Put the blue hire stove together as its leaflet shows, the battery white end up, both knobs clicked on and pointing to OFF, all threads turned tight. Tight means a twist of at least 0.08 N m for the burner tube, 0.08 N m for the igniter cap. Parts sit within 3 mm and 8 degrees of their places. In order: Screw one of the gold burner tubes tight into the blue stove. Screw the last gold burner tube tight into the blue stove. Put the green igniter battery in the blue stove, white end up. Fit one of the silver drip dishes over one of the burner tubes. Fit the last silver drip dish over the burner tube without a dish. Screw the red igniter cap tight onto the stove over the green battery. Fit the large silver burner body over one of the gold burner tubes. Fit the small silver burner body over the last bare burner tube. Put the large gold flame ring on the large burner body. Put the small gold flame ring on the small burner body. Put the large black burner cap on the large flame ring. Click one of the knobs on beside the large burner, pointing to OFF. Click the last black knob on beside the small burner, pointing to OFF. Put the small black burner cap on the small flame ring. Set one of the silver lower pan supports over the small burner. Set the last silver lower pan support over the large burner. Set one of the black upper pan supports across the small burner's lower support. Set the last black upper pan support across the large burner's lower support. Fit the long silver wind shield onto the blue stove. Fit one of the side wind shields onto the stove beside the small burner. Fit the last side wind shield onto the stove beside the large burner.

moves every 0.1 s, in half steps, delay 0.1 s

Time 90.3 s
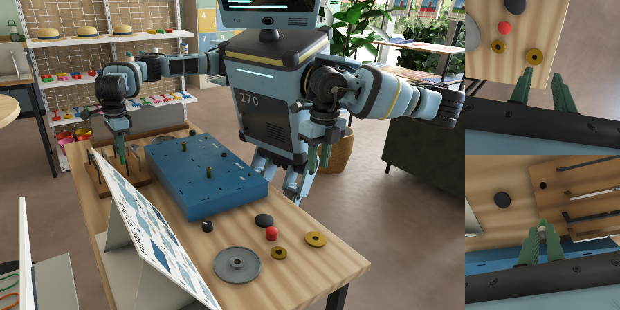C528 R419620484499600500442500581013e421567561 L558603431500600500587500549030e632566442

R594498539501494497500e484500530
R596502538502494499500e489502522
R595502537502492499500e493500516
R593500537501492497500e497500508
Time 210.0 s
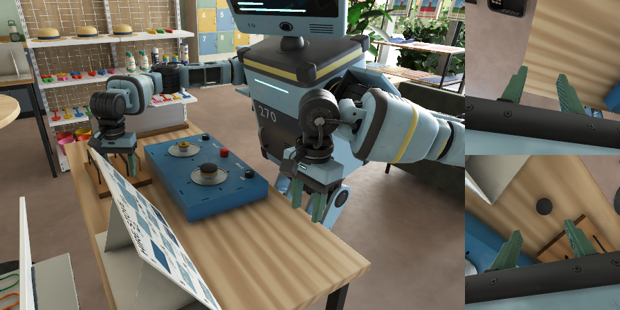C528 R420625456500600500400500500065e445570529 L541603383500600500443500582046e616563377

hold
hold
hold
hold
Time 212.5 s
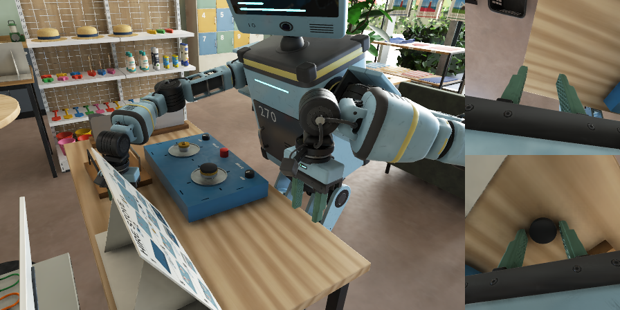C528 R419654455500600500400500501040e448584526 L541602383500600500443500582046e616563377

R500500500500500500490
R500500500500500500490
R500500500500500500490
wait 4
R500474500
R500444500
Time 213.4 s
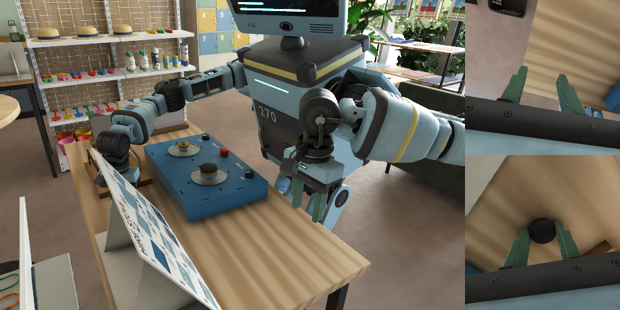C528 R419652455500600500400500501039e447583527 L541603383500600500443500582046e616563377

R500416500
R505404502
R511400517
R519408535e477450549
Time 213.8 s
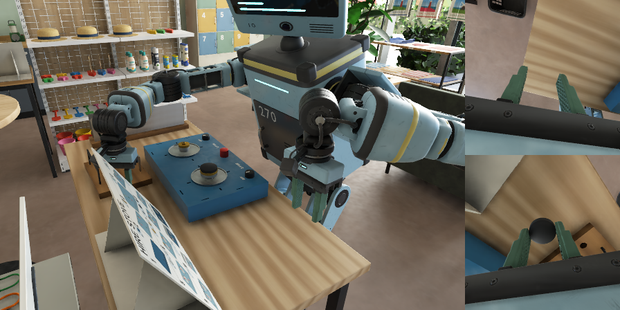C528 R420631457499600500400499501039e444574531 L541602383500600500443500582046e616563377

R531434559e474460573
R543458579e473476593
R549480588e478490600
R551496592e485500599
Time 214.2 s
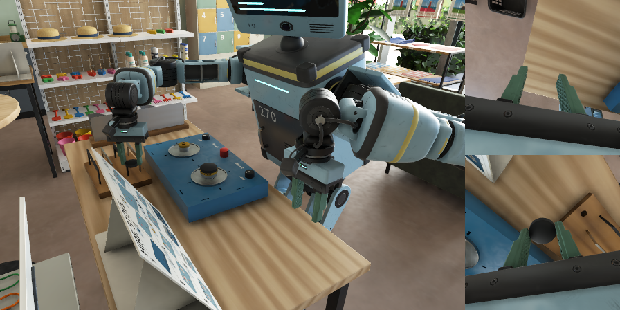C528 R429621473499600500400499501039e439568550 L541602383500600500443500582046e616563377

R551502593501500497500e492502596
R551500593
R551502593
R551504593
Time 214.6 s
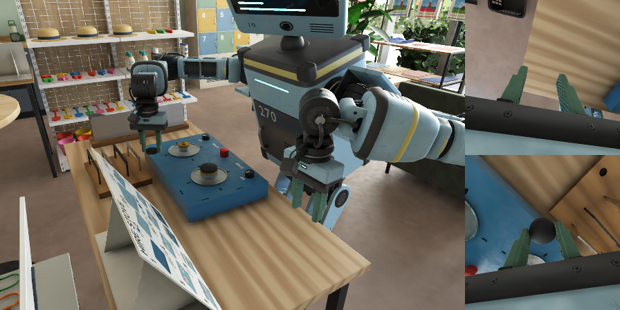C528 R440621493499600499400499501039e439568571 L541602383500600500443500582046e616562377

R551502592
R551502593
R551502592e526496589
R549504588
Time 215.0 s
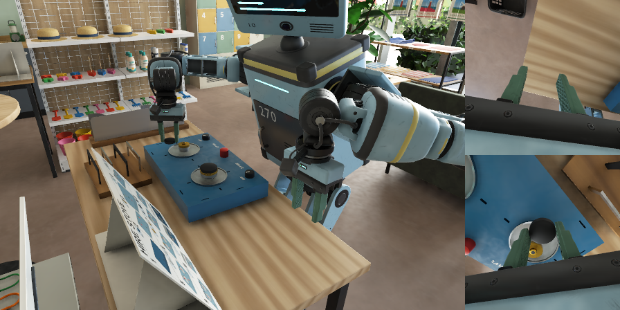C528 R451621513499600500400499501039e443568591 L541602383500600500443500582046e616562377

R539510568
R526520548
R514524524
R505522507
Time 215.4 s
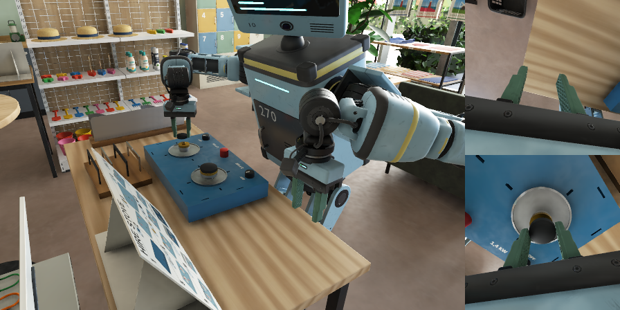C528 R457624524500600500400500501039e448570602 L541602383500600500443500582046e616562377

R500514500
hold
hold
hold
R502506499
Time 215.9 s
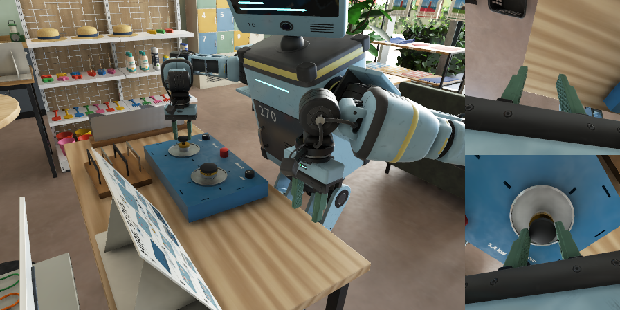C528 R457626525500600500400500501039e448571602 L541602383500600500443500582046e616562377

R502512499
R503514501
R501514502
R500514500
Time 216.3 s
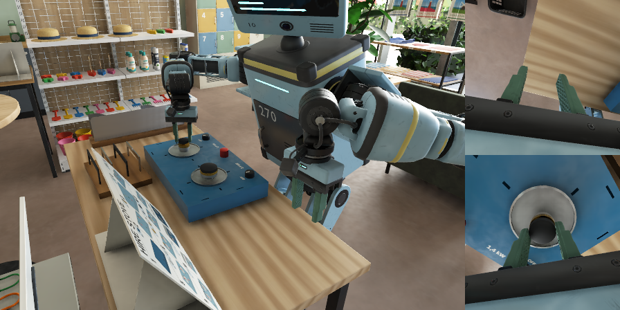C528 R458629525500600500400500501039e448572602 L541602383500600500443500582046e616562377

R500512500
R500508500
hold
hold
R500504500499500498515
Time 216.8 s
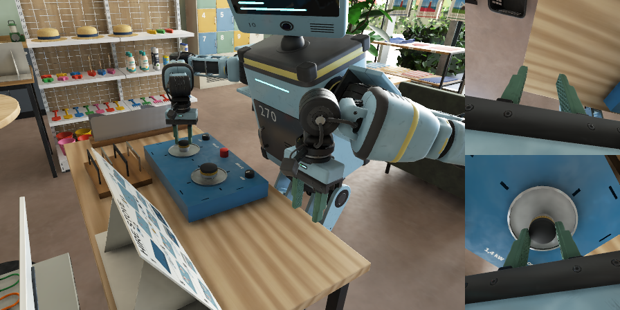C528 R458630525500600500400500501039e448573602 L541602383500600500443500582046e616562377

hold
hold
hold
R500486500
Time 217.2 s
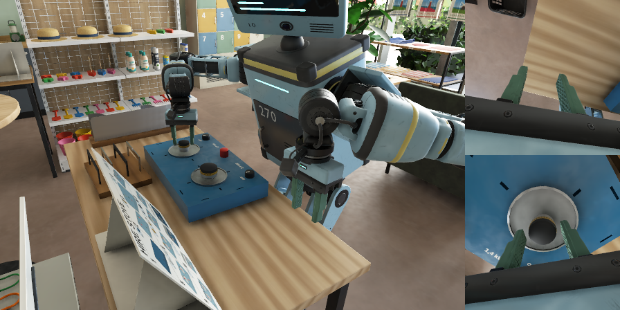C528 R458631524501600499400501501054e448573602 L541602383500600500443500582046e616562377

R498464501
R480452499500492500496
R447454498500482500500
R422468500500474500492
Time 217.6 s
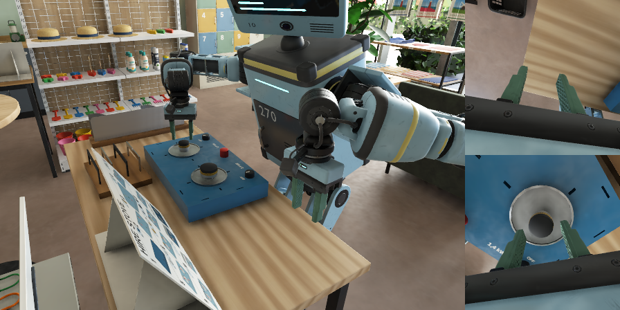C528 R454623524500600500400500497050e448570602 L541602383500600500443500582046e616562377

R409486501501470502500e498490494
R405498500501468502494e494492492
R402500499501468502500
R402500499501468502495
